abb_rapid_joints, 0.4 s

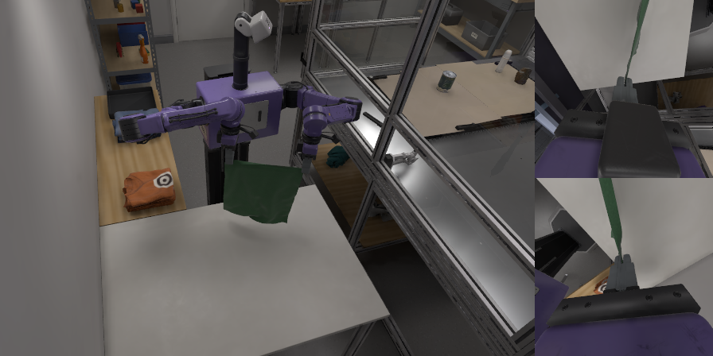R joints 122 53 92 126 69 128 -31, 364 -161 368, 12 -7 -99, 86 -49 14, 2. L joints 103 31 105 93 -35 -130 -9, 508 83 373, 13 -7 -99, -86 50 -15, 2. Torso joints 757. Base. Camera 1357 -528 1329, -63 34 -70, 41 91 7
T_ROB_R: MoveAbsJ [122.0,52.7,92.2,125.9,68.5,128.2,-30.9], vmax, fine, tool0;
T_ROB_R: g_MoveTo 2.1;
T_ROB_L: MoveAbsJ [102.7,30.8,104.7,92.6,-35.5,-129.9,-9.2], vmax, fine, tool0;
T_ROB_L: g_MoveTo 1.8;
Set_torso [756.5];
Set_base [0.0,0.0,0.0];

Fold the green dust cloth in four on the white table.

T_ROB_R: MoveAbsJ [117.2,49.7,100.4,130.6,79.2,126.4,-19.0], vmax, fine, tool0;
T_ROB_R: g_MoveTo 0.0;
T_ROB_L: MoveAbsJ [108.4,38.7,98.8,102.9,-21.1,-134.4,-2.2], vmax, fine, tool0;
T_ROB_L: g_MoveTo 0.0;
